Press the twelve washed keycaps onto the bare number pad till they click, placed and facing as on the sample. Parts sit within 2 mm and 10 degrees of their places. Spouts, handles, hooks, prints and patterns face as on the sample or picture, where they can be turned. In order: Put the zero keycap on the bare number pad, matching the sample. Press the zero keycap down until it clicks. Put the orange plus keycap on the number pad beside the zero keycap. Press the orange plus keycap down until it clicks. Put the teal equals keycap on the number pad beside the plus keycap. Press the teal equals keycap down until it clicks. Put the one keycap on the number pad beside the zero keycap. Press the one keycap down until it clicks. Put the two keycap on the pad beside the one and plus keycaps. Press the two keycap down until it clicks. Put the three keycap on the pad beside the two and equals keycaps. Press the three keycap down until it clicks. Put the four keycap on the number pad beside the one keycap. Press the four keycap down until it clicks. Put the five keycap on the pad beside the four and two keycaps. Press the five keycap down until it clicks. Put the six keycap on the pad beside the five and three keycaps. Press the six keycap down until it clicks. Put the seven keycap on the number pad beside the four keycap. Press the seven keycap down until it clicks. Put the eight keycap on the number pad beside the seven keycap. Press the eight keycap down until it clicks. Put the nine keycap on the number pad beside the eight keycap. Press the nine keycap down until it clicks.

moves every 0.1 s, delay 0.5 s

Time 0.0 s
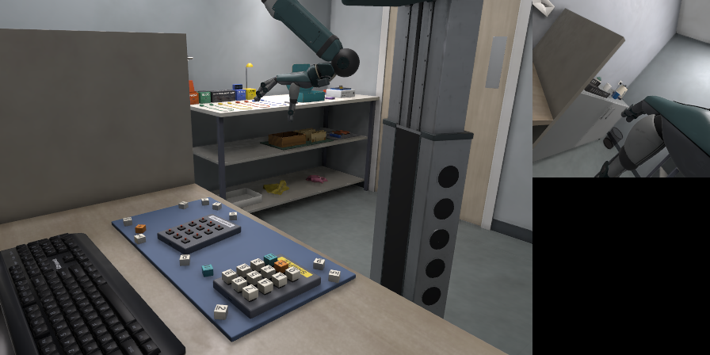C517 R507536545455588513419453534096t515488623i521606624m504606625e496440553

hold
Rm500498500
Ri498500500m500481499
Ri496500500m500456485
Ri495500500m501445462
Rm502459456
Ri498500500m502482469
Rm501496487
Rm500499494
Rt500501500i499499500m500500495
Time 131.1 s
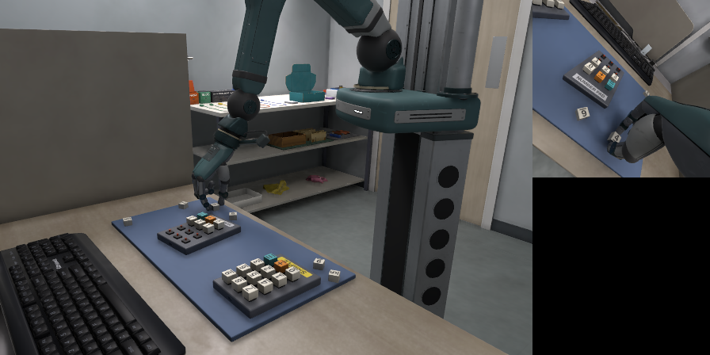C517 R470582469507599514418514445007t515532625i515563626m506543574e515442495

R500488500t501508498m500500497
R500482496500499499500
R499479489500498499500m500500497
R498483478500496499500
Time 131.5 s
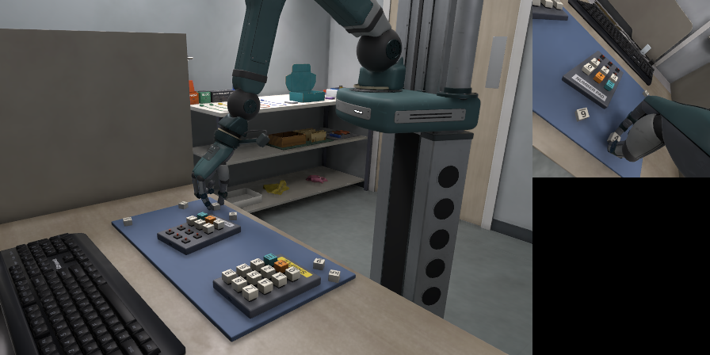C517 R470581469508599513417514445005t515532625i515560626m506543574e515442495

R497490467501494498500m500500497
R496495455501493497500
R496498446501492497500
R497500442501492497500
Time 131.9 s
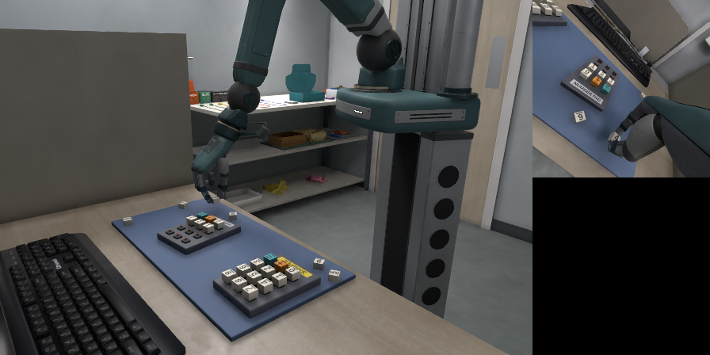C517 R470575468508599514418514445004t515533625i515560626m506544570e520437496

R497501443501493497500
R497502450501494498500
R498503459500495498500
R499506471500497499500
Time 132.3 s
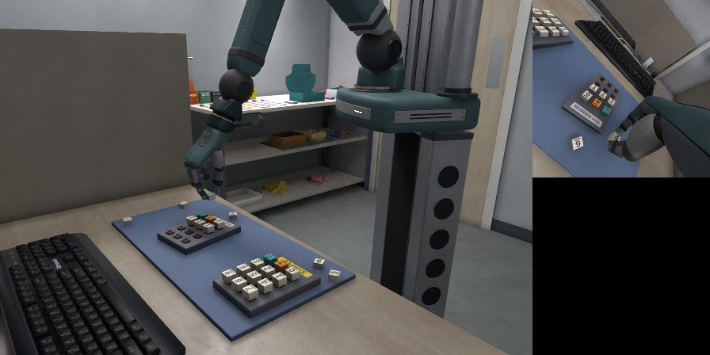C517 R469571453510598516424517438004t515533625i515560626m506544567e522439489

R499508483
R500506492500499500500
hold
hold
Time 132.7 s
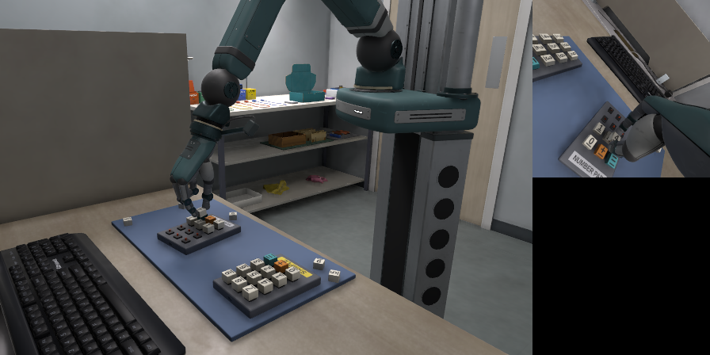C517 R467571431512597519431522431004t515533625i515560626m506544566e521447479

hold
hold
hold
hold
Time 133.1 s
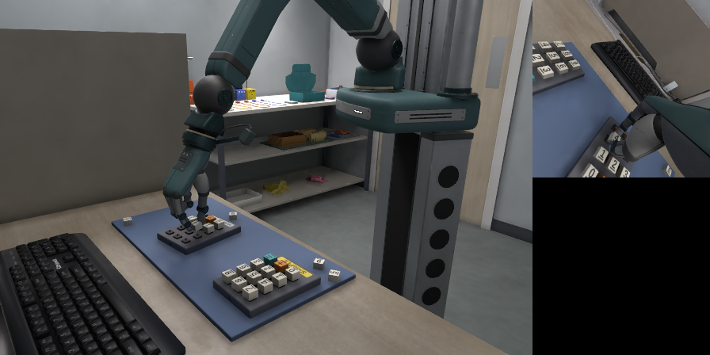C517 R467574424513597520433523429004t515533625i515560626m506544566e521450477

R500502501499501501500
R501504501498501501500
R501506501
R500506501
R500506500
R500504500
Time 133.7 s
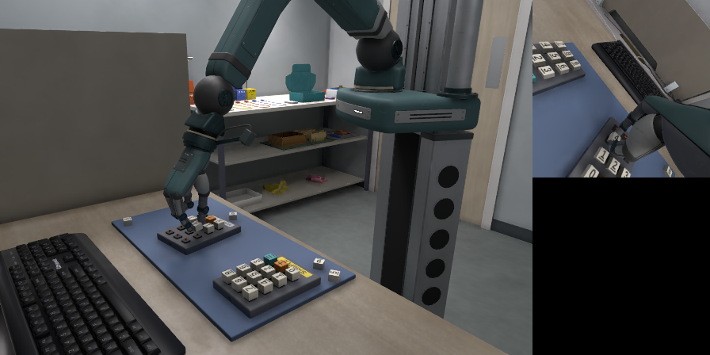C517 R467574424512597519433522429004t515533625i515560626m506544566e521450477

R500503501
hold
hold
R500500500
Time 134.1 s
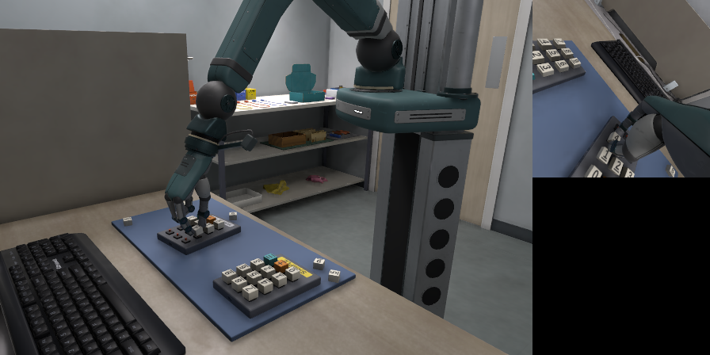C517 R467576424512598518432521430004t515533625i515560626m506544566e520451476

hold
hold
hold
Rt501506499i501493498
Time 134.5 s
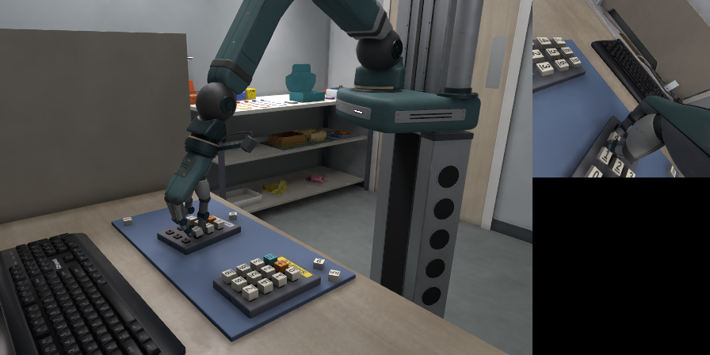C517 R467576424512598518432521430004t515533624i515560626m506544566e520452476

Rt500502499i500497499
Rt500499500i500501500
Rt500497500i500503500
Rt500495500i499505500
Rt500493500i499506499m500500502
Rt500493500i500503499m500501504
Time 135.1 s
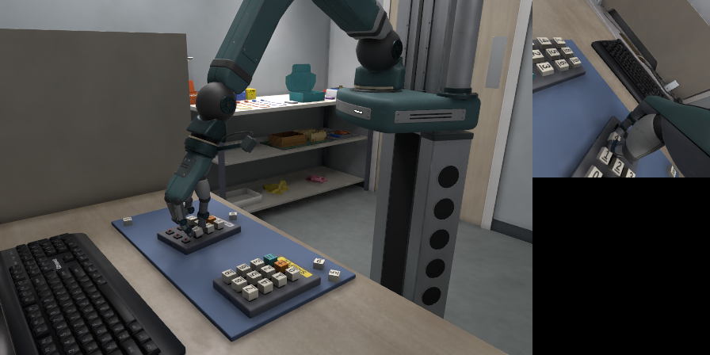C517 R467576424512598518432521430004t515533625i515560626m506544566e520451476

Rt500492501
Ri500500501m500501503
R501499501500500500500t500492501i500500501m500500502
R501498501m500500502
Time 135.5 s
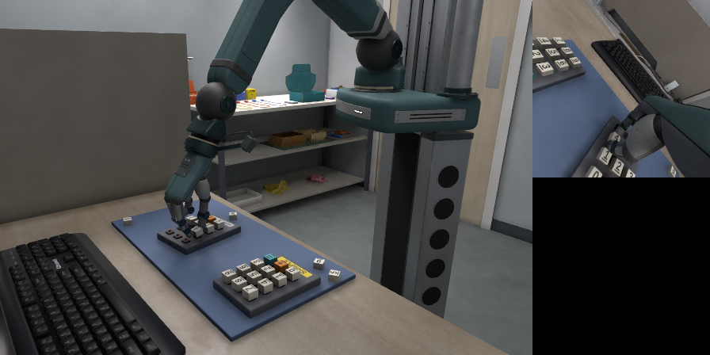C517 R467576424512598518432521430007t515532624i515564626m506544566e520451476

R501495501t499493501m500500502
R501492501m500500502
R500493500t500500501i500500499
R500497500t500504500
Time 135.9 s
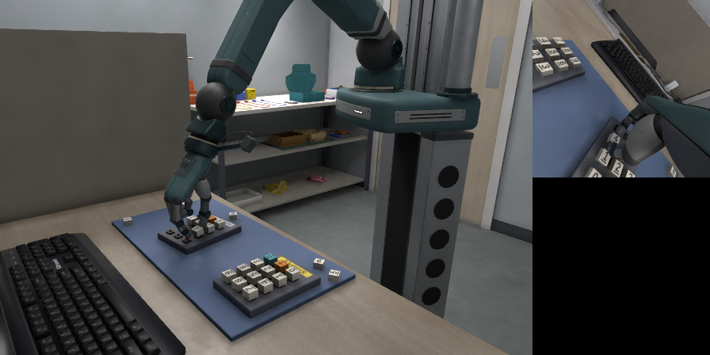C517 R467576424512598518432521430010t515530624i515565626m506545571e520451476

Rt500505500m500499501
hold
Rt500502500
R497499498497500503500
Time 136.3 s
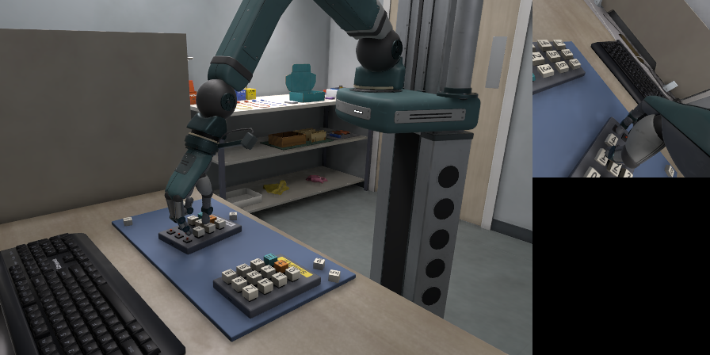C517 R467574425512598518432521430017t515523625i515565626m506544573e521450477

R495499496494500507500
R494500495492500508500
R494501495492500508500
R495504496494500506500
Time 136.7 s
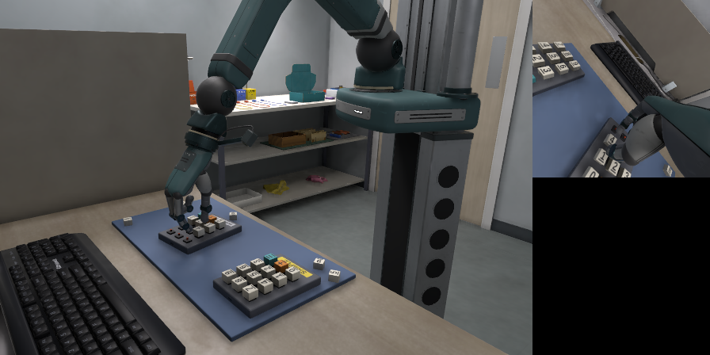C517 R467574425512598518432521430012t515528625i516565625m506544574e521450477

R498508499
R500511501
R500515501
R500517501
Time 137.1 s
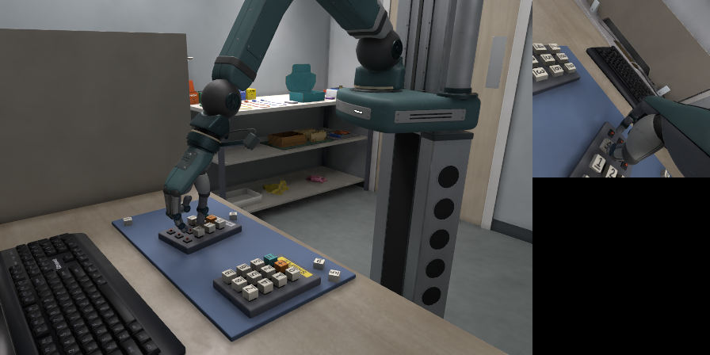C517 R465574423503600509431509429011t515528625i516565625m506543574e521449477

R500518501t500502500
R501514501500500500500t501503500
R501508502
R500501501t501503500
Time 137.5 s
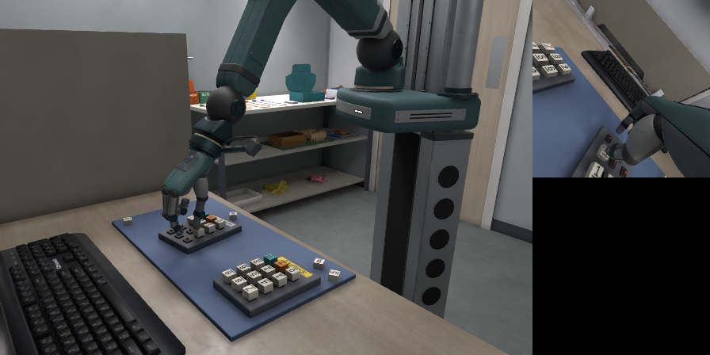C517 R464575422498600506430503428012t515527625i516565625m506543574e521451476

R500495501t501503500
R500493500
Rt500499500
hold
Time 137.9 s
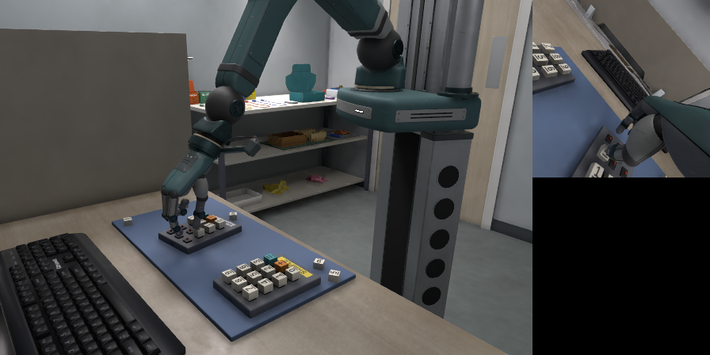C517 R464575422499600506430504429012t514527624i516565625m506543574e521450476

hold
hold
R505497498
R513496495500499499500
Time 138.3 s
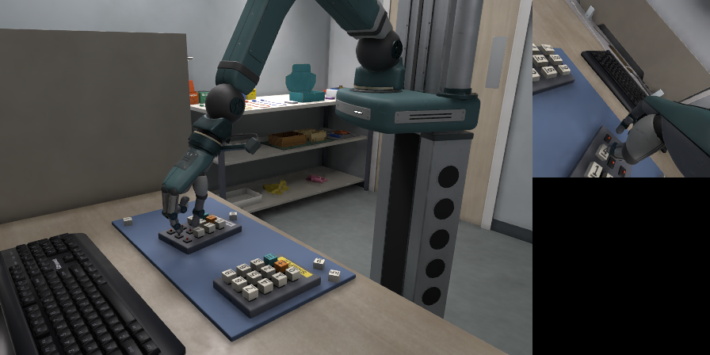C517 R464573422499600506430504429009t515530624i516565625m506543574e521449477

R525496489499499498500
R537497483499498496500
R550498477499497495500
R560498473498496494500
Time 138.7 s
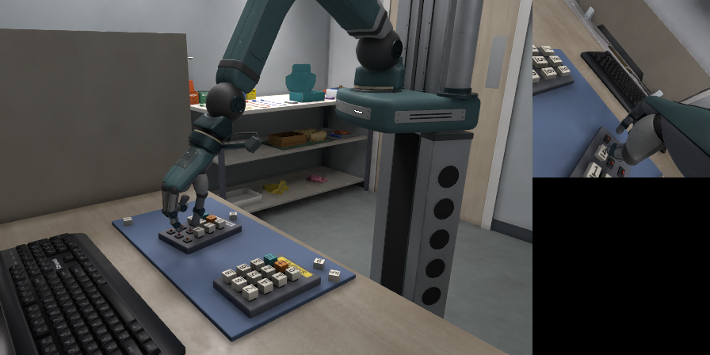C517 R464573422499600506430503428011t515529624i516565625m506543574e522448477

R565499471498496494500
R566500470499496493500
R566501470499495493500
R565501470499495494500
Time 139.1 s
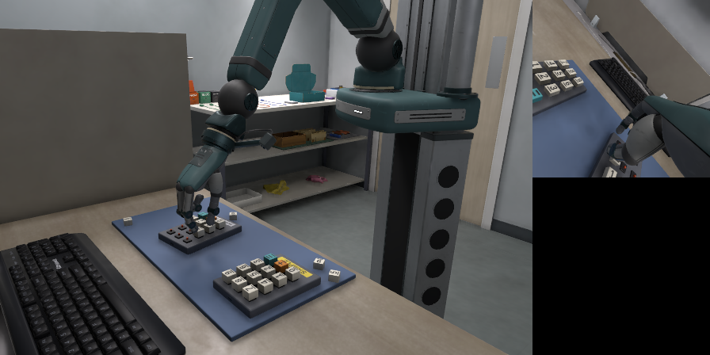C517 R476571416503600504432505427011t515529624i516565625m506543574e528445474

R558502473500496494500
R547504478500497495500
R532512485500498497500
R520519491500498498500
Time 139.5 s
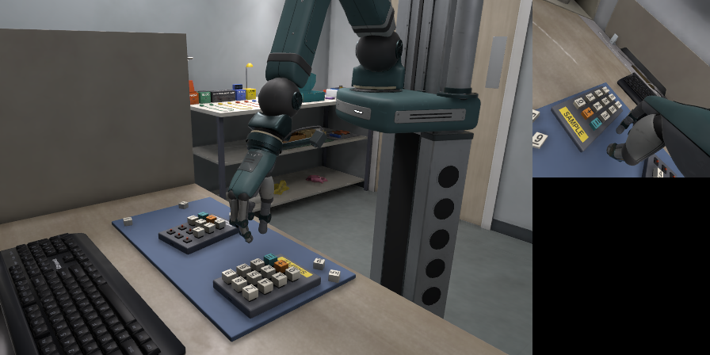C517 R503571404511599503437509423011t515529624i516565625m506543574e540443468

R510520496
R504515499
R501510500
R500507500
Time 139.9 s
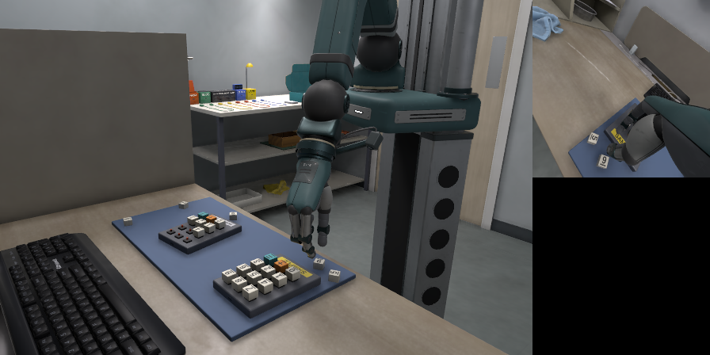C517 R525572394518598503443513419011t515529624i516565625m506543574e548444462

R500505500
hold
hold
hold
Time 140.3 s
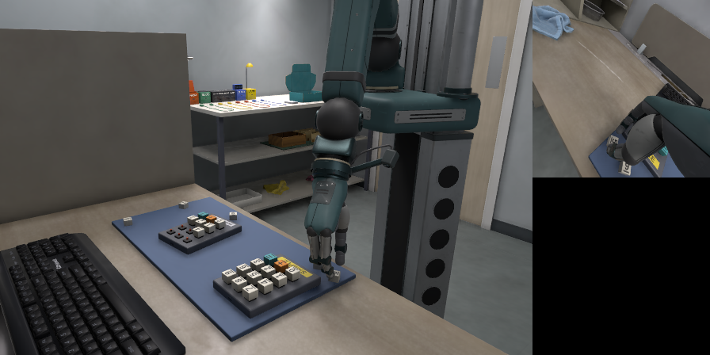C517 R528579393519598504444514418011t515529624i516565625m506543574e548448459

hold
R499500500t500505500i500496500
hold
R499500501t500505500
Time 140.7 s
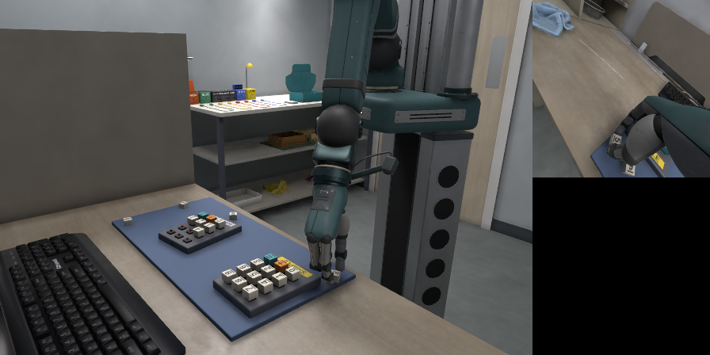C517 R528581393519598504444514418011t515529624i516565625m506543574e548450458

R499500501t500502500
R499500500500501500500t500502499i500498499m500500499
Rm500500498
R500498500t500503499i500497499m500500497
R500495501
R500491501
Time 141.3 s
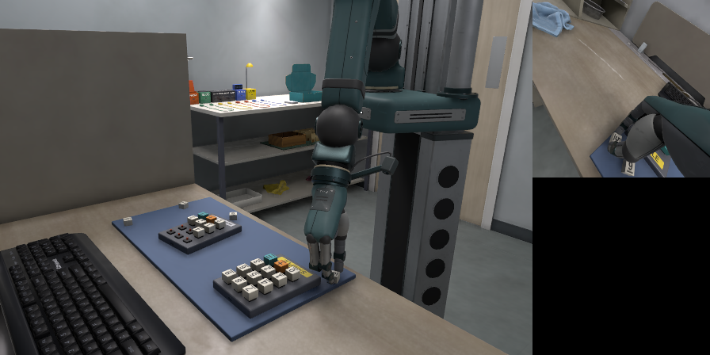C517 R528581393519598504444514418006t515532625i516562625m506543574e548450458

R500488501i500498500m500500499
R496487503500501500500
R490489508500502500500
R479492516500505500500
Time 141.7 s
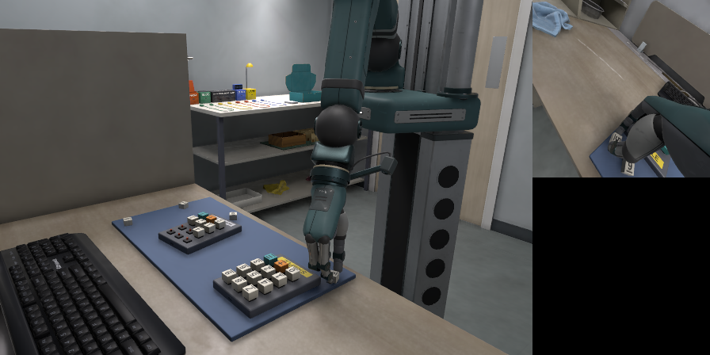C517 R528581393519598504443514419005t515532624i515562625m507544572e548450458

R468495525500508500500
R457497533500511500500
R450499538500513500500
R453502537500512500500
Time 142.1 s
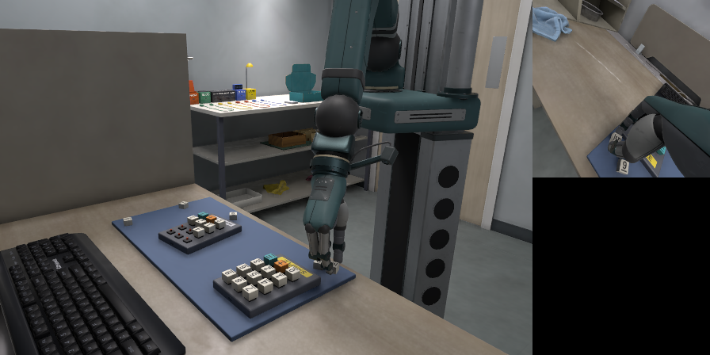C517 R527576394519598503443514419005t515533624i515562625m507544571e548446461

R461504531500510500500
R472508521500507500500
R483513514500504500500
R491514507
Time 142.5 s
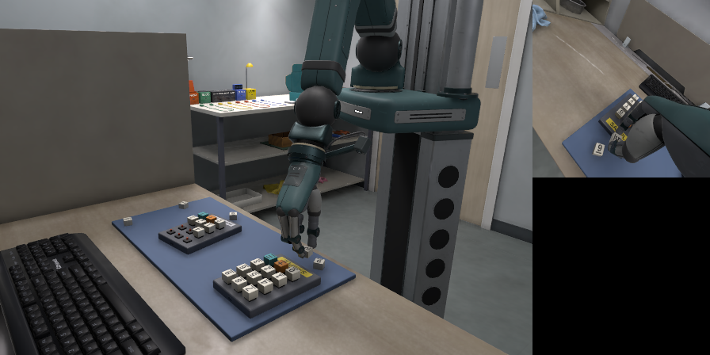C517 R512574405520598501433514428005t515533624i515562625m507544571e540443467

R496511503
R499508501500500500500
R500505500500499500500
R500502499502494502500
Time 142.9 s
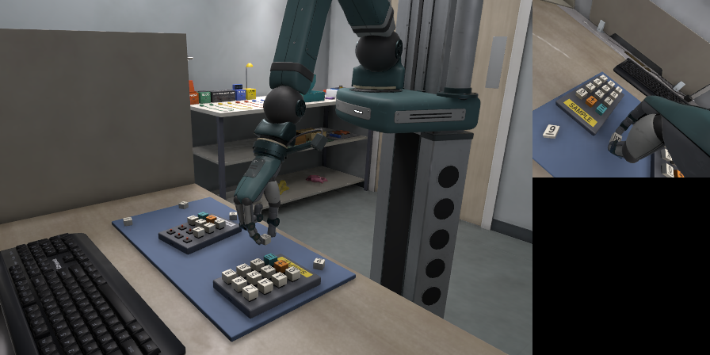C517 R499577416520598498423514437005t515533624i515562625m507544571e533445471

R501500499505486505500
R502500498508477509500
R503500498510469513500
R504500498510466515500
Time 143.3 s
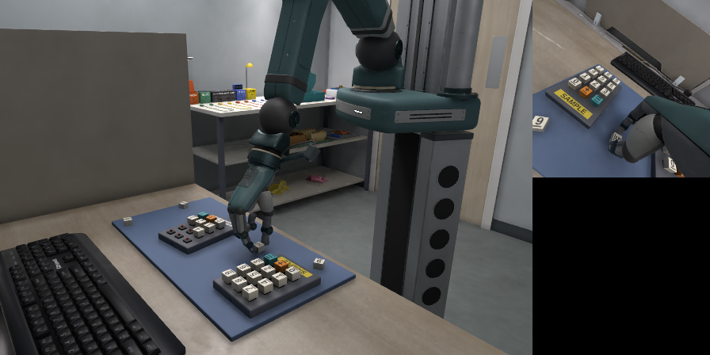C517 R497581417519598498423514438005t515533624i515562625m507544571e531447470

R505500498508466516500
R506501499506466518500
R506501500505467520500
R505502502503468523500
